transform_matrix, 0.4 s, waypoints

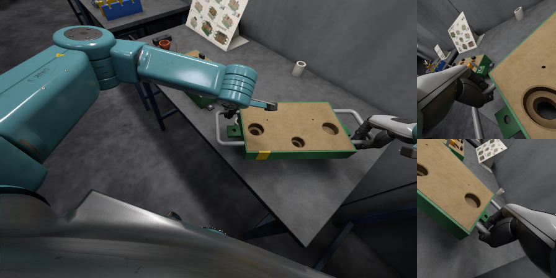R 498 -318 116, 0 0 -100, 95 32 0, 0, tips 16 42 123, 24 52 126, 3 48 123. L 496 66 114, -1 0 -100, -95 -31 1, 0, tips 15 -44 123, 21 -53 125, 5 -48 124. Base. Camera 129 20 525, 52 17 -84, 30 -95 0
right matrix: -0.318 0.948 -0.004 0.498 0.948 0.318 0.003 -0.318 0.004 -0.003 -1.000 0.116; gripper: 0.000; thumb: 0.016 0.042 0.123; index: 0.024 0.052 0.126; middle: 0.003 0.048 0.123
left matrix: 0.313 -0.950 -0.007 0.496 -0.950 -0.313 0.003 0.066 -0.005 0.006 -1.000 0.114; gripper: 0.000; thumb: 0.015 -0.044 0.123; index: 0.021 -0.053 0.125; middle: 0.005 -0.048 0.124
base: 0.000 0.000 0.000

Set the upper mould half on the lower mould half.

right matrix: 0.061 0.998 0.002 0.437 0.998 -0.061 0.002 -0.180 0.003 0.001 -1.000 0.189; thumb: 0.020 0.073 0.107; index: 0.019 0.034 0.118; middle: 0.005 0.039 0.117
left matrix: -0.057 -0.998 0.006 0.581 -0.998 0.057 0.001 0.179 -0.001 -0.005 -1.000 0.188; thumb: 0.019 -0.072 0.108; index: 0.020 -0.039 0.118; middle: 0.005 -0.036 0.116
